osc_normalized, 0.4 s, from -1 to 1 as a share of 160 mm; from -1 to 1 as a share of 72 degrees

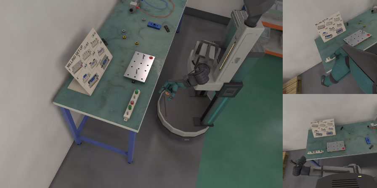R 421 484 345, 55 57 -61, 49 -81 -31, 40, tips 15 7 122, 15 88 122, 6 36 87, -9 31 79, -18 33 71. Base. Camera 643 1196 1415, -7 -55 -83, -100 2 7

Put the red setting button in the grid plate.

[0.331, -0.389, -0.428, -0.076, -0.020, -0.140, 0.47, 0.000, 0.030, 0.000, 0.001, -0.038, -0.001, 0.000, 0.000, 0.000, 0.000, 0.000, 0.000, 0.000, 0.000, 0.000, 0.000, 0.000, 0.000]
